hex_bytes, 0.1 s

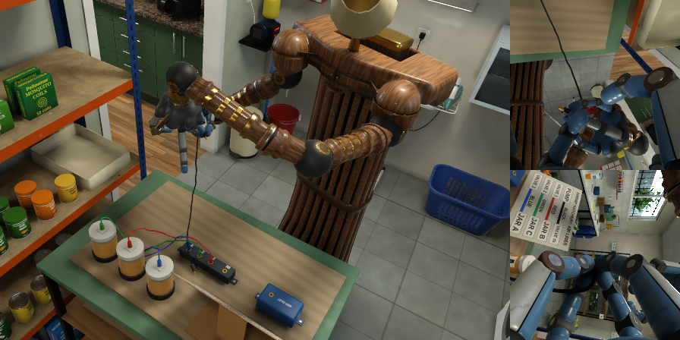R -84 865 1207, 30 19 -94, -64 -69 -34, 7, tips 0 -15 178, 13 0 179, 0 12 179, -14 -1 179. L -164 807 1116, -11 90 42, -96 2 -28, 28, tips 0 24 163, 146 0 158, 0 -24 163, -146 0 157. Base. Camera 1364, 7 65 76, 99 -11 0

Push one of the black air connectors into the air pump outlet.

80D7FC80A800800800FFF80080080080080080080080080080080080080E7FC7F3800800800DAE800800800800800800800800800800800800800800800
